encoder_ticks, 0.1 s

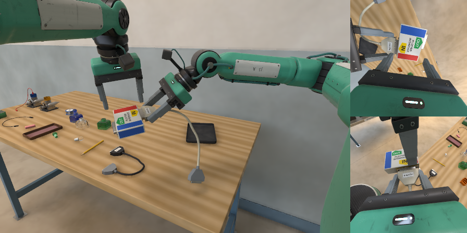R joints 85 81 -78 123 -87 46 -20, 562 -310 254, 57 51 -64, 79 -56 25, 55. L joints 109 -13 -95 59 106 -77 37, 606 -256 294, 15 -22 -96, 58 81 -10, 84. Torso joints 612. Camera 190 96 457, 53 -76 -37, -82 -57 -1
3011,2972,1164,3444,1061,2573,1824,55,3291,1897,968,2714,3258,1176,2468,84,612

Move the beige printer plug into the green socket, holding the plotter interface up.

3011,2973,1164,3444,1064,2572,1823,45,3291,1897,968,2712,3258,1177,2468,84,612
